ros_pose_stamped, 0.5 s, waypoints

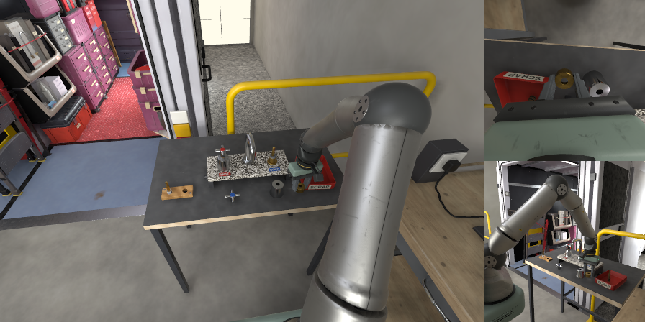R 533 -162 61, 0 0 -100, -14 99 0, 34. Base. Head -8 44. Camera 13 138 736, 71 -11 -70, -15 -99 0
pose: {position: {x: 0.5329, y: -0.1623, z: 0.0612}, orientation: {x: -0.068, y: 0.998, z: -0.002, w: 0.001}}
gripper: {position: 0.0344}
base: {forward: 0.0000, left: 0.0000, turn_left: 0.000}
head: {pan: -0.147, tilt: 0.770}

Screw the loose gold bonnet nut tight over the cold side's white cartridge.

pose: {position: {x: 0.5561, y: -0.1515, z: 0.1532}, orientation: {x: -0.571, y: 0.821, z: -0.001, w: 0.000}}
gripper: {position: 0.0000}
base: {forward: 0.0000, left: 0.0002, turn_left: 0.000}
